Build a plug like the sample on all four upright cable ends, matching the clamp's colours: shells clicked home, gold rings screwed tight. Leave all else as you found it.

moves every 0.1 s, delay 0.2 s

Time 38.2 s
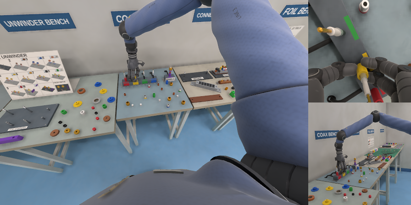C550 R460632422497600491466491406003t500486657i515511659m485510658e548500373

R498503499m500489494
Ri500486493
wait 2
R497501498t500507497i500493497m500494498
R497500498t500500501i500499500m500499500
R498499499t500499500i500501500m500501500
R498499499t500498500i500503500m500503500
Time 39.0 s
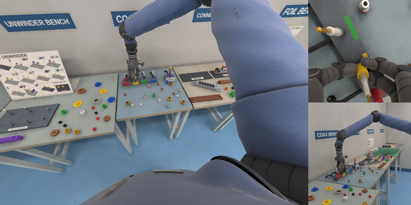C550 R460632422497600492466491406003t500485657i515511659m485510659e548500374

Rt500497499i500503499m500504499
R498497499t500492501i500509500m500510500
R498489498t500488502i500513500m500513501
R498479499t500488503i500512501
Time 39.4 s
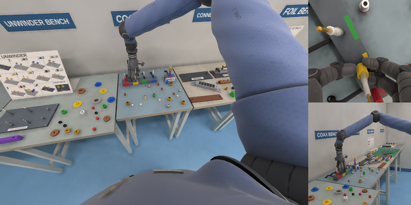C550 R460632422497600491466491406009t500483656i515514659m485514658e548500373

R499468499t500496501i500505500m500505501
R500461498t500501501i500500501m500501501
R500461498t500503500
R499464499e497482491
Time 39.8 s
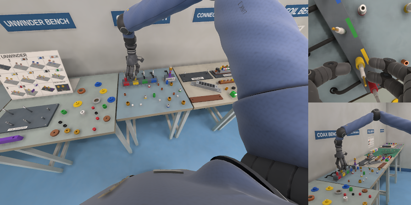C550 R460623422497600491466491406031t500472659i515526660m485525659e549496372

R499474499i500499500e495487493
R499482499
hold
R499496500
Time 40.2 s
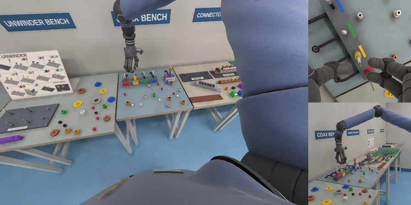C550 R460610422497600491466491406028t500474659i515525660m485525660e550488368

R499499499
hold
R500497498t500497500i500503500m500503500
R504489495
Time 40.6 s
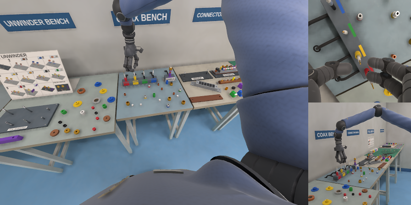C550 R460609422497600491466491406028t500474659i515524660m485525660e549487367

R509483489
R521488477
R531499467
R537511463501500500500e544498497
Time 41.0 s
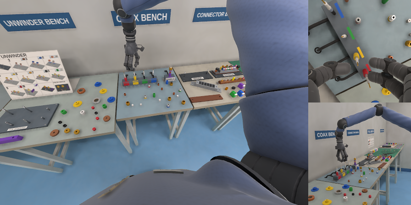C550 R462605419497600492466491406033t500471659i515527660m485527660e553484366

R536519463
R534523463500500499500
R534525464500500499500
R534527465e534511499
